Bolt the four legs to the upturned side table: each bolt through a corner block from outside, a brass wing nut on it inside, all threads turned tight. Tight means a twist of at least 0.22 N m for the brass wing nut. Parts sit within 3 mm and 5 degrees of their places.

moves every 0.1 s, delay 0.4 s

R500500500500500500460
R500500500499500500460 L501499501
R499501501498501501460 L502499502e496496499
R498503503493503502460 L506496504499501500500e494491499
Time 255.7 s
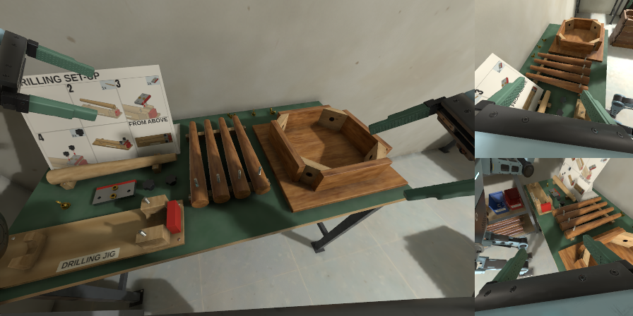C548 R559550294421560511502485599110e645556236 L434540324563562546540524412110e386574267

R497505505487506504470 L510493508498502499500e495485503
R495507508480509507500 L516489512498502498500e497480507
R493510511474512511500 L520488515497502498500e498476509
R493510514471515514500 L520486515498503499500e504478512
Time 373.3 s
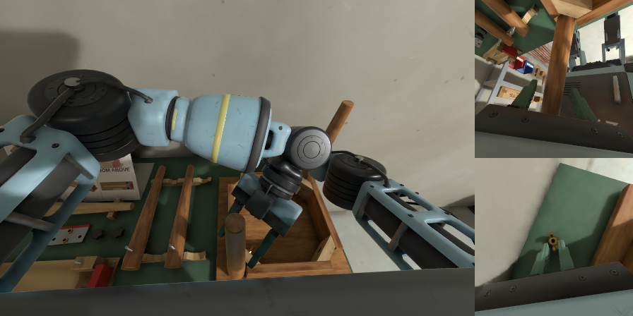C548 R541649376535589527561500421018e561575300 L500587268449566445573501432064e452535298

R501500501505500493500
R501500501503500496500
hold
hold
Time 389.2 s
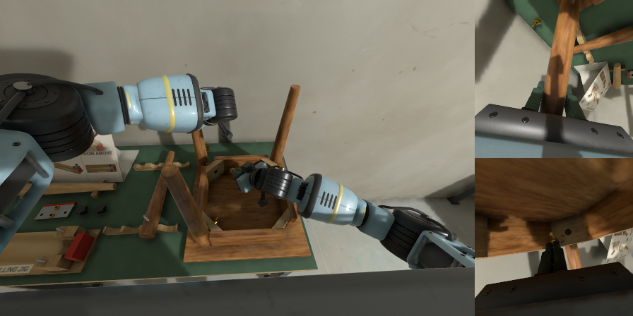C548 R499629347446557562425500434003e597597278 L462595369444565551432500426037e432536299

L506500494
L507501494
L500500500500500500500
L499500502
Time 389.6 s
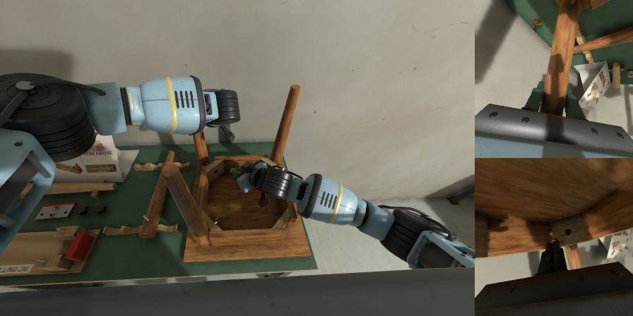C548 R499629347446557562425500434003e597597278 L464594368443563552432500426037e433536299

hold
hold
hold
hold
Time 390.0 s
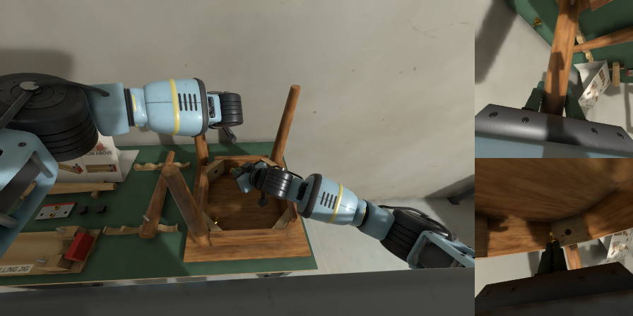C548 R499629347446557562424500434003e597597278 L464594368442562553432500426037e433537299

hold
L498499501499500499500
L497498502498500498500
L496498503
L497499503499500499500
L496499503
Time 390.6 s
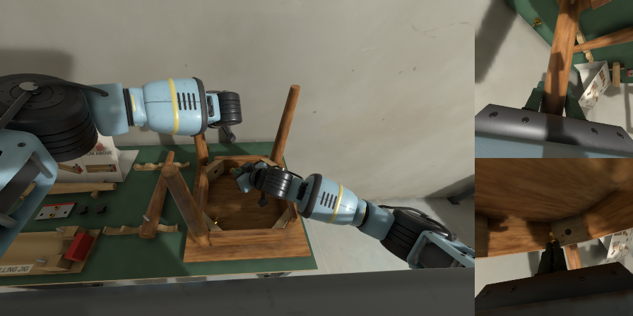C548 R499629347446557562425500434003e597597278 L464594368443563553432500426037e433537299

L496499503
L497500502
L498501502
L499502501
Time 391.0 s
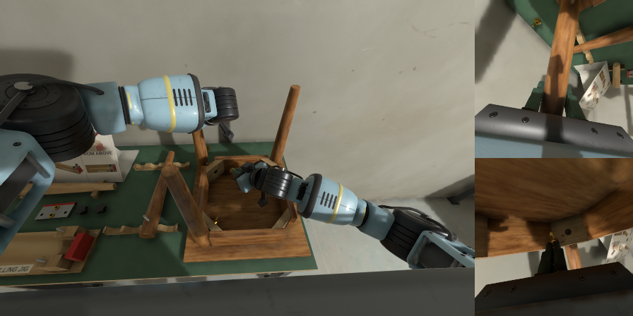C548 R499629347446557562425500434003e597597278 L462594370444565551432500426037e431537299

L500504500
L500505499
L500499500
hold
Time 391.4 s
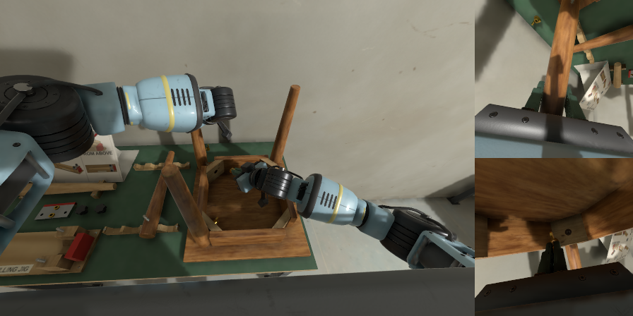C548 R499629347446557562425500434003e597597278 L461595371444565551432500426037e431537299

hold
hold
hold
hold
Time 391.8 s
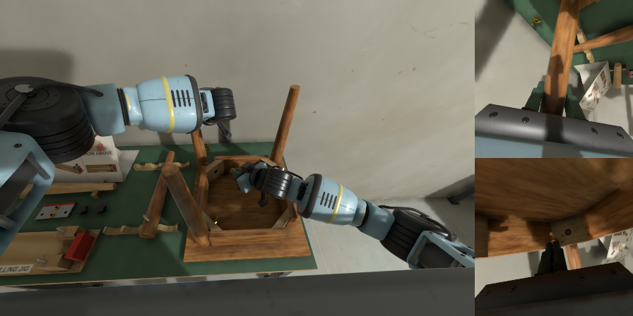C548 R499629346446557562425500434003e597597278 L461595371444565551432500426037e431537299

L501499499
L501499498
L501499496
L502499496499500499500
L504499496
L504499496
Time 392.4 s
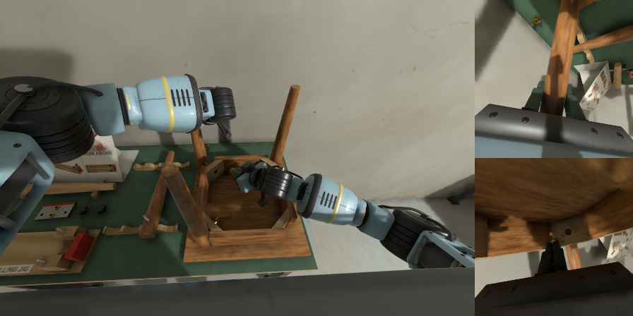C548 R499629347446557562425500434003e597597278 L461595371444565551432500426037e431537299

L505500496
L504499496
L504499496
L504499496
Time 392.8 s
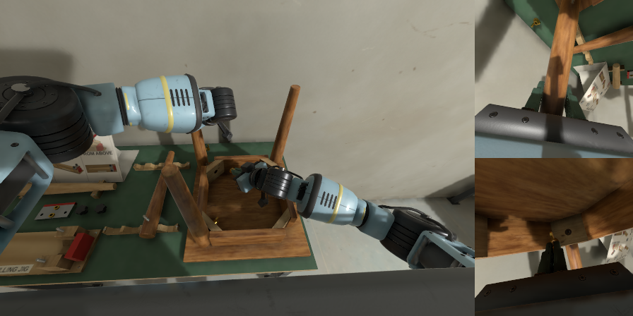C548 R499629347446557562425500434003e597597278 L462595369444566551432500426037e431537299

L505500496
L505500496
L504499496
L504499496
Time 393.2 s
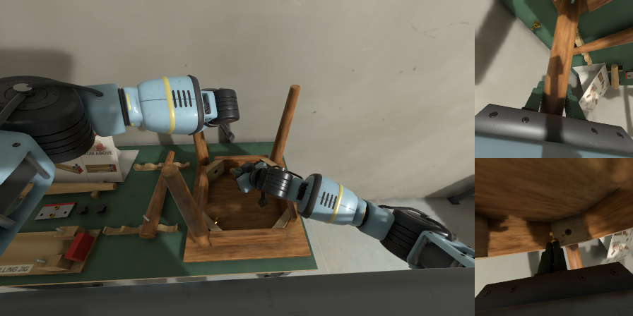C548 R499629347446557562425500434003e597597278 L464595367444566551432500426037e431537299

L504499496
L504499496
L505499496
L505499496
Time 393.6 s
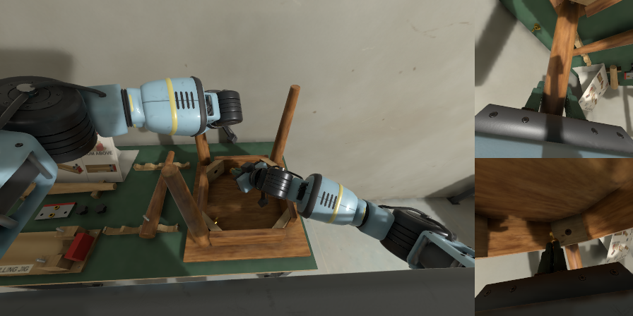C548 R499629347446557562425500434003e597597278 L466595366444565551432500426037e432537299

L505499496
L504499496
L504499495
L504499495
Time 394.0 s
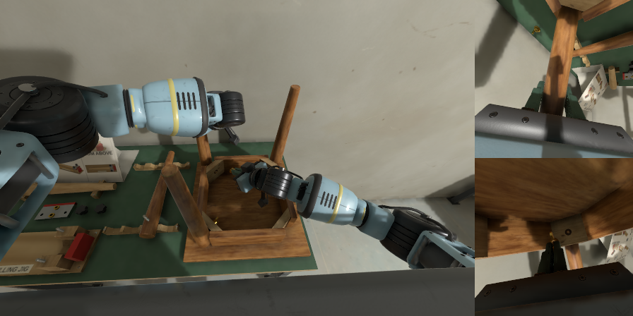C548 R499629347446557562425500434003e597597278 L467595364444566551432500426037e433537299

L505500495
L506500495
L507501494
L500500500499500499500
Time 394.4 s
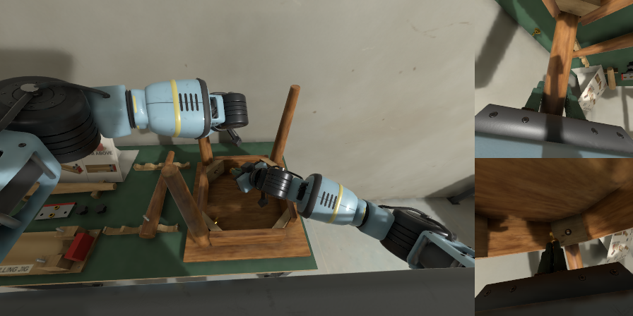C548 R499629347446557562425500434003e597597278 L469594363444565552432500426037e434537299

hold
L499500501498500498500
hold
hold
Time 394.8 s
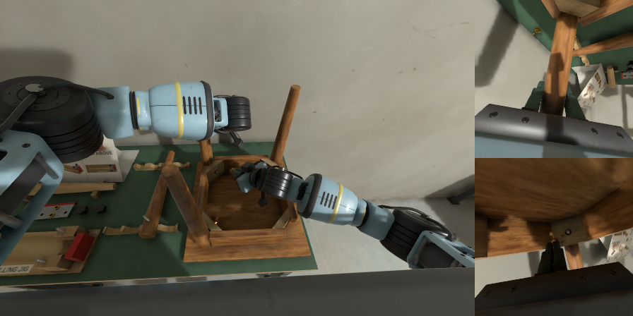C548 R499629347446557562424500434003e597597278 L470594362443563553432500426037e435537299

hold
R496502500500499500500 L500500500497500497500
R491506500500497500500 L499501500496500495500
R484511499500495500500 L500501500
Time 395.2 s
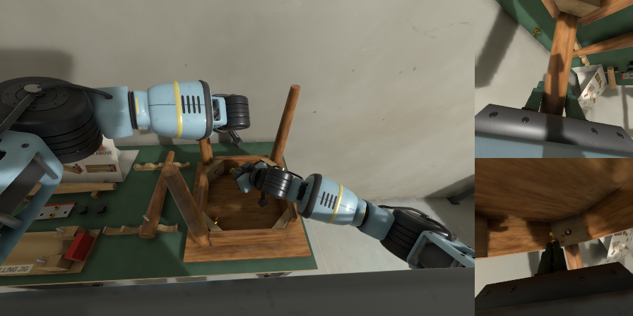C548 R499629347446557562425500434003e597597278 L469594362443564552432500426037e434538299

R478514499500493500500 L502501498
R478513500500493499500 L503503498
R482510502500495499500 L502505498
R488506502 L502508498
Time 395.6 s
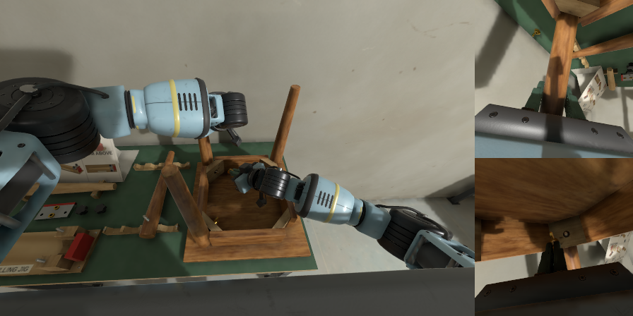C548 R495632347444557560427500431003e594598279 L469595363445567551432500426037e433538299

R494503503499499500500 L502510498
hold
hold
hold
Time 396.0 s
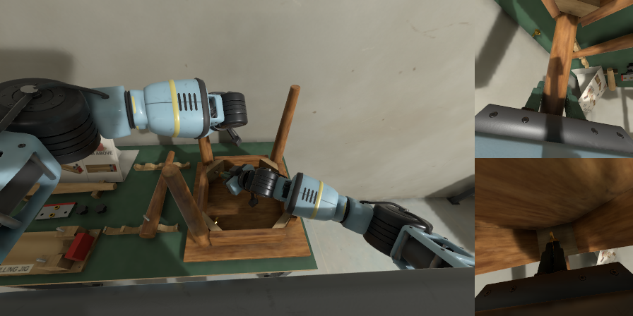C548 R487637347440558555433501426003e588598282 L469595363445566551433500426037e433538299

hold
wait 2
R500499502
hold
hold
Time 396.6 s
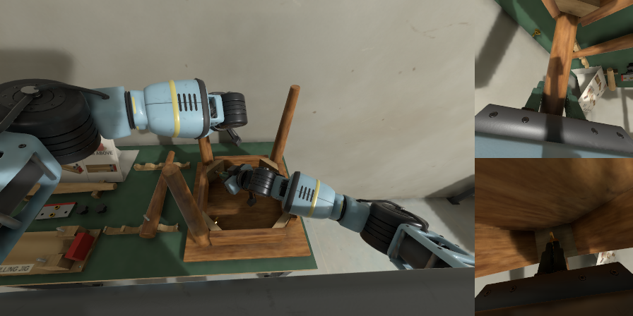C548 R486637348440559554433500426003e587598283 L468595363445566551433501426037e433538300

hold
R499500502
R498500504
R497500504
R497500504
hold
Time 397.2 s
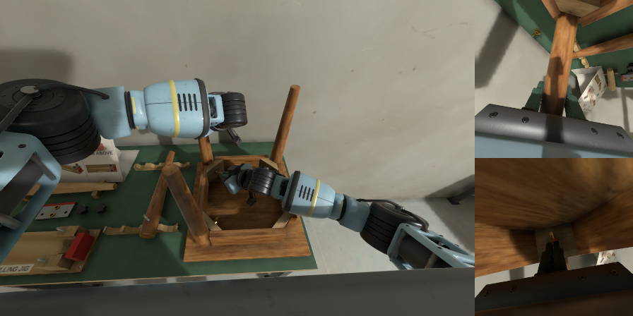C548 R486637348440558554433500426003e587597283 L468595363445566551432501426037e433538300

hold
R499500502
hold
R499500502
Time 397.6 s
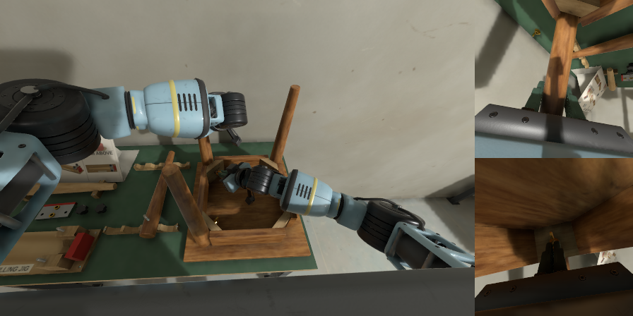C548 R485637349440559554433500426003e586597284 L468595363445566551433501426037e433538300

R499500502
R499500502500500502500
R500499502500500506500
R500499503497502508500
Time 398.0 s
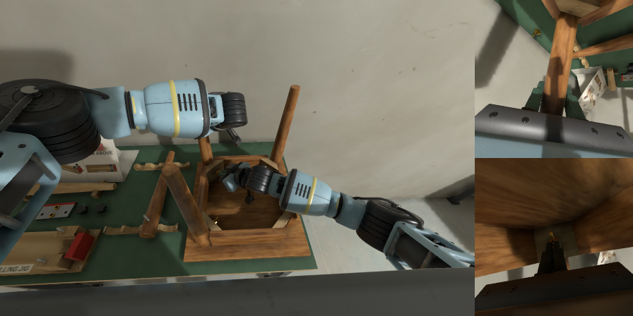C548 R485637350440559554433500426003e585597284 L468595363445566551433501426037e433538300

R500500504492504506500
R500500504488503505500
R500501504487499504500
R500501503488495506500
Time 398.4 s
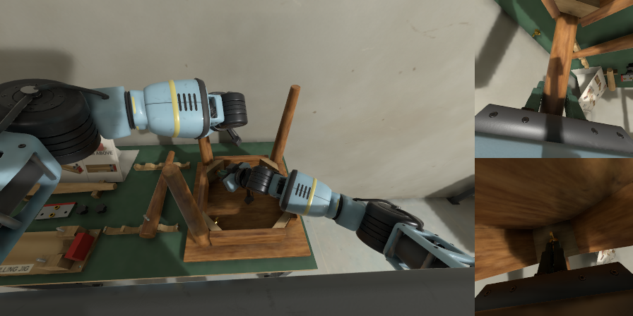C548 R484637350437556554432494426003e585598283 L469595363445567551433501426037e433538300

R500501502491494510500
R500501503492498512500
R500501503491503511500
R500500504493504508500
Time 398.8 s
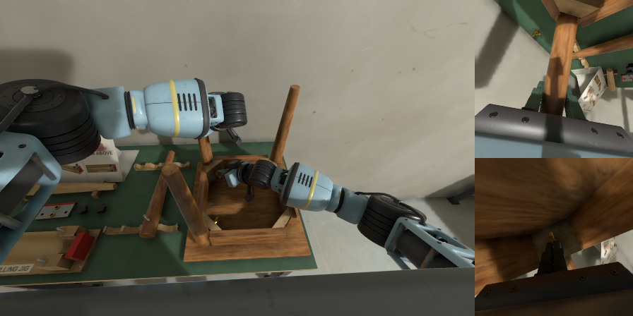C548 R484637351431559542435475428003e586593287 L468595363445567550433501426037e433538300

hold
R500500503499501501500
hold
hold
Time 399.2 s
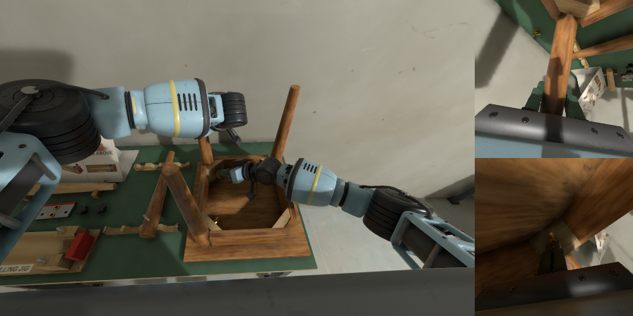C548 R484637351423553536439457433003e588591288 L468595363445567550433501426037e433538300

R502500500
R504500499
hold
R504500499
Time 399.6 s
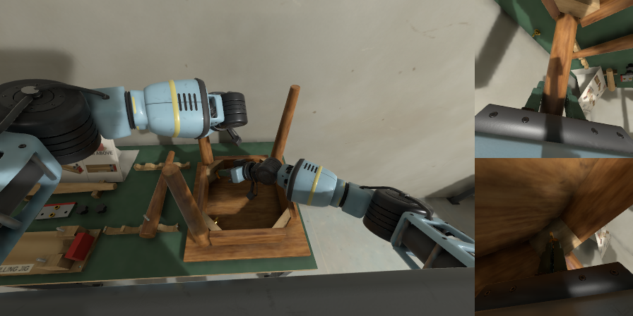C548 R484637351423553536439456434003e588591288 L468595363445567550433501426037e433538300

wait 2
R503500499500500500514
R502500500
R505498499
R506496497501500499500
R504495494506499495500
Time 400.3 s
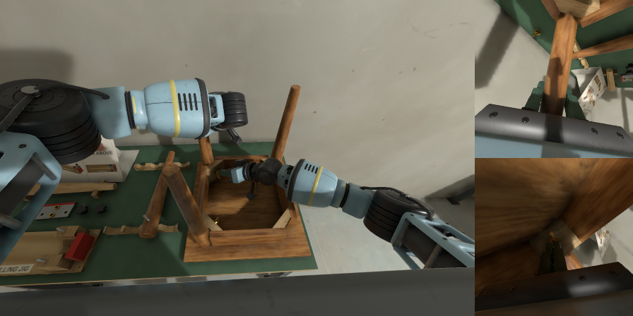C548 R485637351423552536439456434003e588591287 L469595363445567550433501426037e433538299

R500493491512499490483
R496492491517500485500e495519487
R492492492521500482500e484529481
R491495495519501484500e481525484
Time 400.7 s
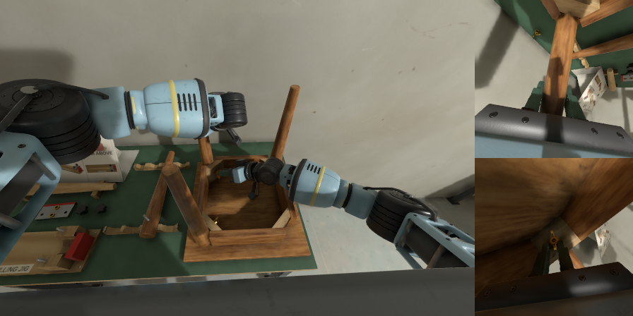C548 R487635350424553537438459433017e591592286 L469595363445567551432501426037e433538299

R492500502511501491500e485512494
R493505506
R494507507
R496504507
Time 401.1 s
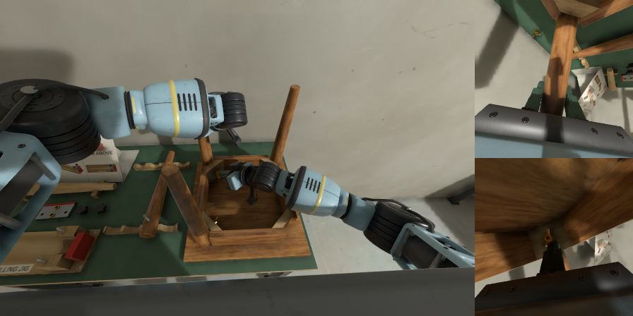C548 R484632345436557551434492426000e586601280 L469595363445567551432501426037e433538300

R502499509
R510498513
R515501517
R516508518
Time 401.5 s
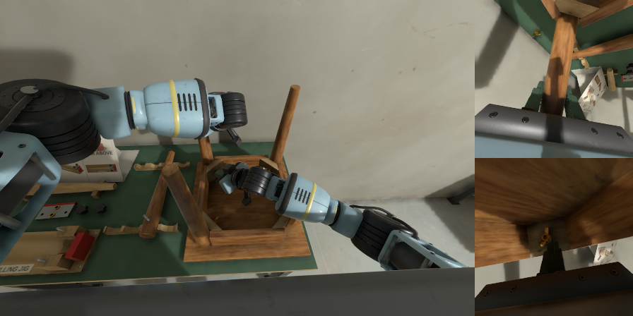C548 R481634347439557555433500426000e582602280 L469595363445567551432501426037e433538299

R513519514
R507528506
R498531496
R492526489
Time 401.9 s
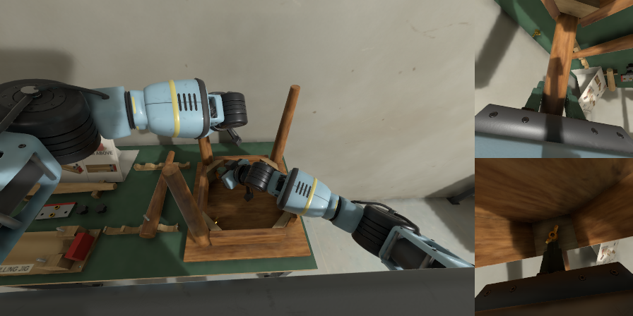C548 R485633353439557555433500426000e585599283 L469595363445567551433501426037e433538300

R487513486
R486503485
R486498486
R487493488
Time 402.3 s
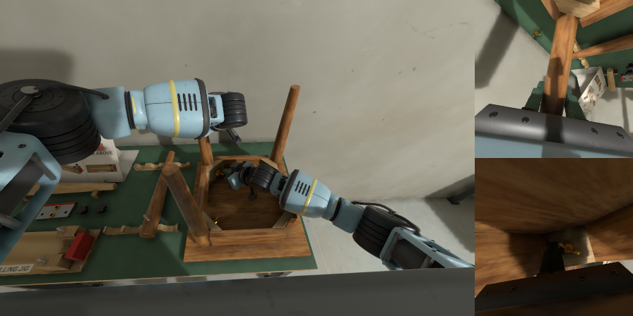C548 R487645354439557555433500426000e582603279 L469595363445567551432501426037e433538299

R490485491
R494479495
R499474503
R503474509 L501509499497500499500
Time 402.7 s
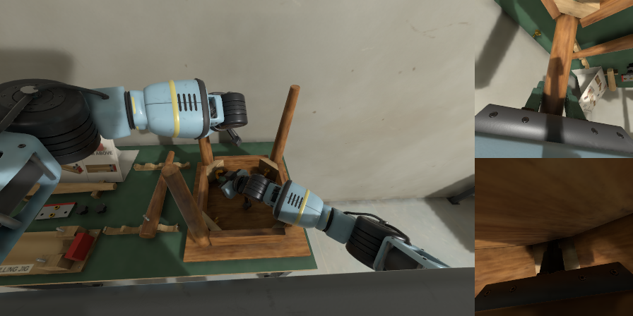C548 R482646348439558555433500426000e579606277 L469595363445567551432501426037e433538299

R508481513e508487511
R513492515e510488509
R516499518e509490507
R517509519e507493505 L501509499498501499500
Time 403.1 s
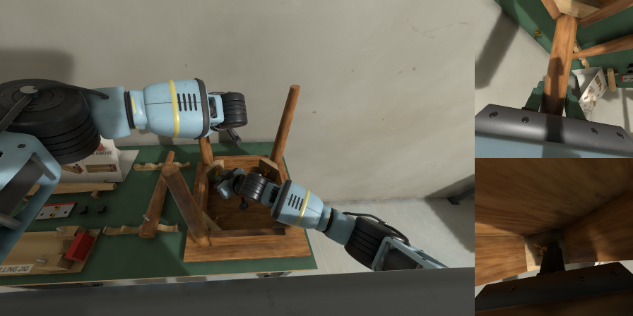C548 R480636347439557555433500426000e580604279 L469595363445567551433501426037e433538300

R513520515
R506528506
R498530497
R492526489
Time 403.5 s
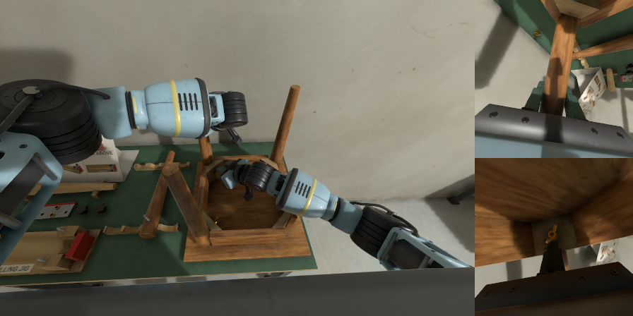C548 R485633353439557555433500426000e584599282 L469595363445567550433501426037e433538300

R487513485
R486504485
R486498486
R487493487
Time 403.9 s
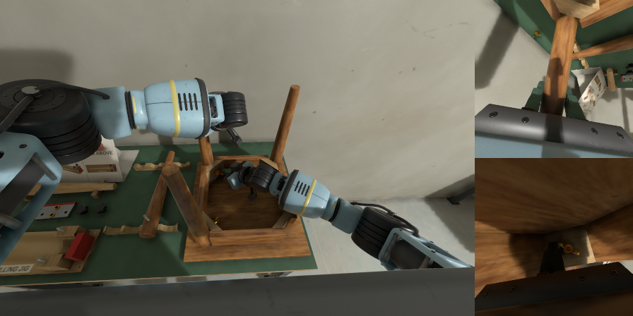C548 R487644354439557555433500426000e581603279 L469595363445567550432500426037e433538300

R490485491
R493478496
R499474503
R501475507
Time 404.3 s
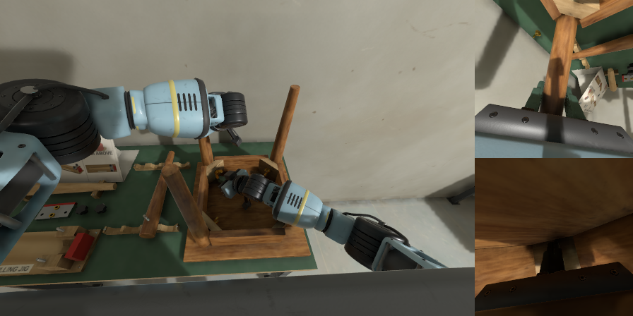C548 R481646348439558555433500426000e579607276 L469595363446567551432501427037e433538299

R501486505
hold
hold
hold
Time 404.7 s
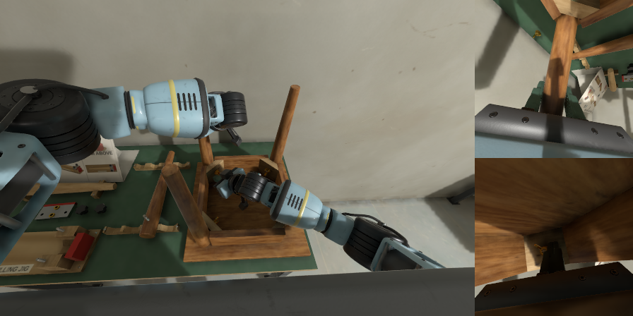C548 R480636347439557555433500426000e579604278 L469595363446567551432501426037e433538299

hold
hold
R501502501
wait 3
R505498507
R511495513
R516498519
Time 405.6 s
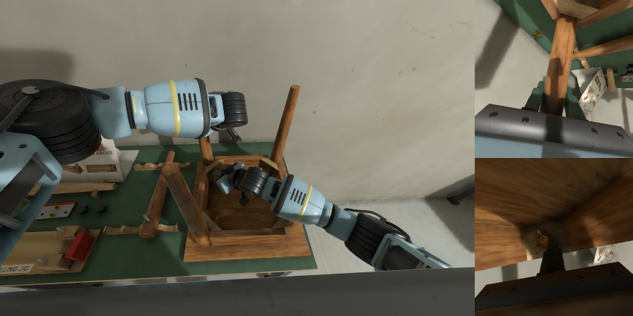C548 R480635347439557555433500426000e580604279 L469595363446567550433501426037e433538300

R517504521e509489508 L501509499
R514515517
R508525509
R500529499
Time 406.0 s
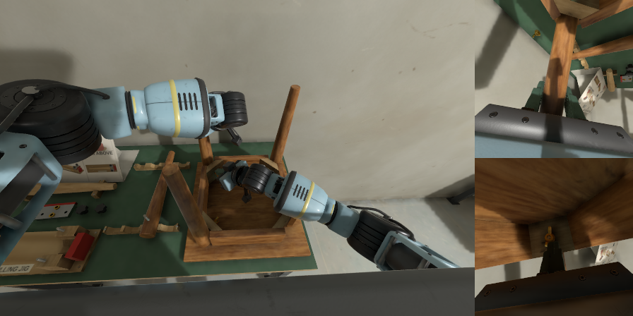C548 R484634351439557554433500426000e582602280 L469595363445567550433501426037e433538300

R493528491
R487516486
R486506485
R486498486
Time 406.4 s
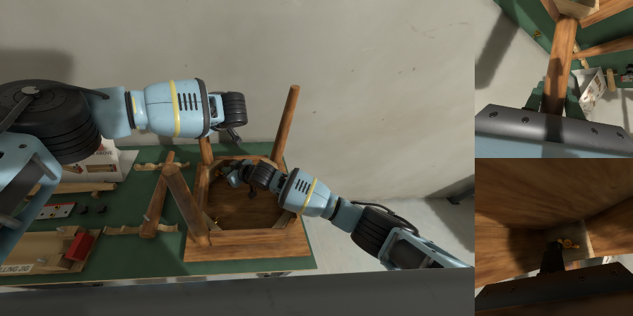C548 R487643355439557555433500426000e582602280 L469595363446567550432501426037e433538300

R487495487500500500500
R490487491
R492480493
R497475500
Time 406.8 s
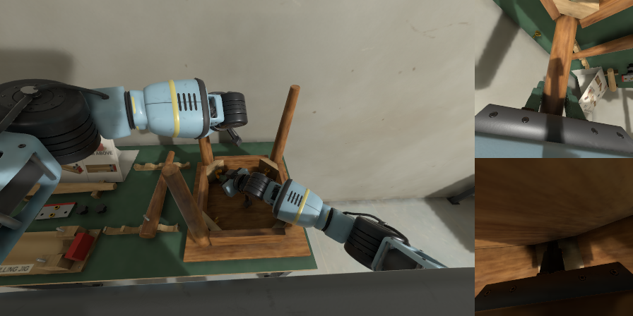C548 R482647349439558555433500426000e578607276 L469595363446567551432501427037e433538300

R502474507
R506479512
R511489514
R515498518e510488509
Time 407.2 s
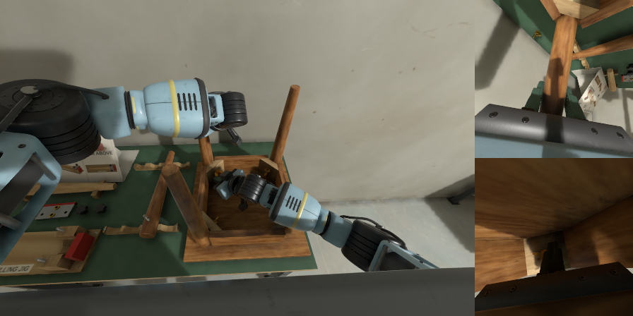C548 R479639346440558555433500426000e578607276 L469595363446567551432501427037e433538299

R518505521
R515516517
R509527509
R501531499
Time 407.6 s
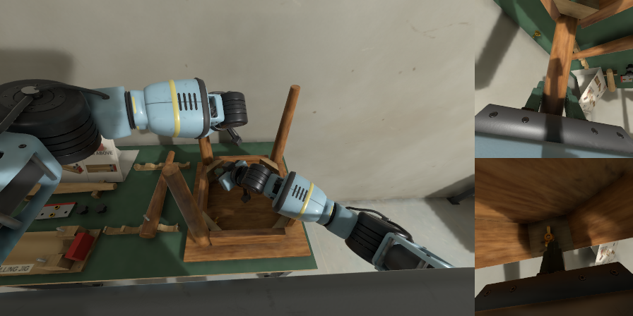C548 R483634352439557555433500426000e581602280 L469595363446567550433501426037e433538300

R494528491
R488516486
R486506485
R486499486
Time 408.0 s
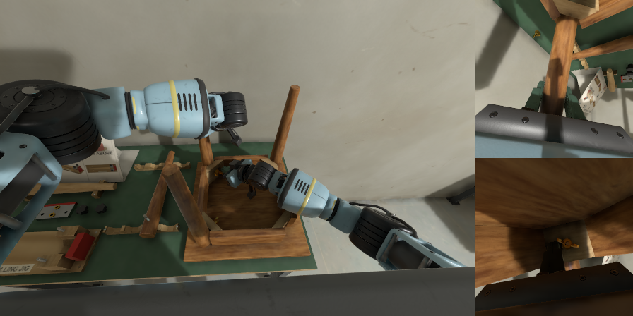C548 R487643356439557555433500426000e582603280 L469595363446567550432501426037e433538300

R486496487
R489488490
R493481494
R498475501
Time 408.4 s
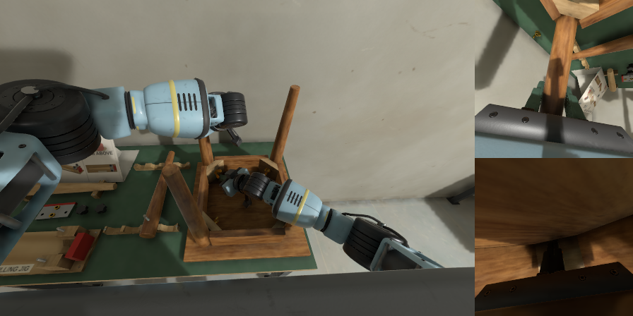C548 R482647350439557555433500426000e578607276 L469595363446567551432501427037e433538300

R502473507
R506477512
R512490514
R515498518
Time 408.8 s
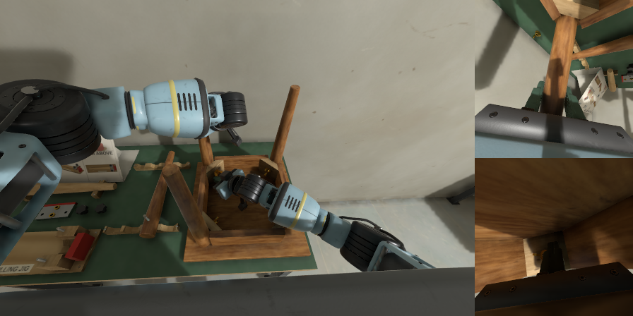C548 R479640346440558555433500426000e577607276 L469595363446567551432501427037e433538299

R517505520
R515516517
R509526509
R501530499
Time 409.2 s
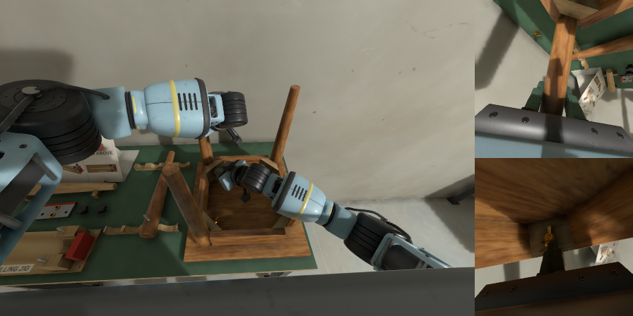C548 R483634352439557555433500426000e580603280 L469595363446567550433501426037e433538300

R493529491e492510492
R487517487
R487506486
R486499486
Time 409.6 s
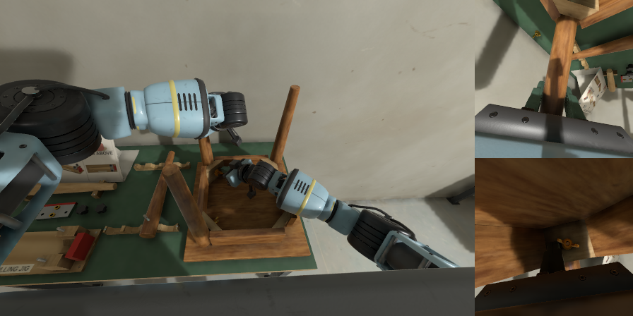C548 R487643356439557555433500426000e581604279 L469595363446567550432501426037e433538300

R485496485
R488488488
R492482493
R496485498
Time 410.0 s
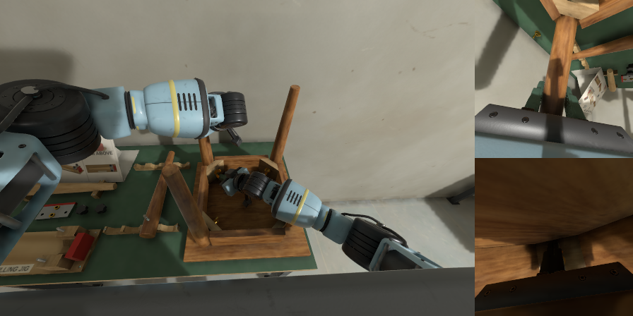C548 R482647350440557555433500426000e577607276 L469595363446567550432501426037e433538300

R497492500
hold
hold
R499485504
